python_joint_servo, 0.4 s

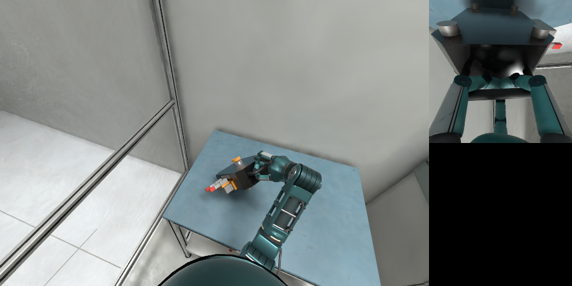R joints 32 22 113 22 -93 -112, 556 -101 270, 55 64 -54, -46 77 44, 0, tips 0 -6 136, 6 3 136, -5 3 136. Torso joints 736. Base. Head 7 46. Camera 111 8 832, 69 9 -72, 12 -99 0
arm.servo_j([0.551, 0.382, 1.971, 0.381, -1.626, -1.963])
arm.gripper.move(0.000)
arm.move_thumb(0.000, -0.006, 0.136)
arm.move_index(0.006, 0.003, 0.136)
arm.move_middle(-0.005, 0.003, 0.136)
torso.move(0.736)
base.move(0.000, 0.000, 0.000)
head.move(0.123, 0.805)

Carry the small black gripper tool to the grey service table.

arm.servo_j([0.679, 0.302, 1.929, 0.455, -1.561, -2.110])
arm.gripper.move(0.019)
arm.move_thumb(0.000, 0.013, 0.119)
arm.move_index(-0.018, -0.010, 0.110)
arm.move_middle(0.018, -0.011, 0.110)
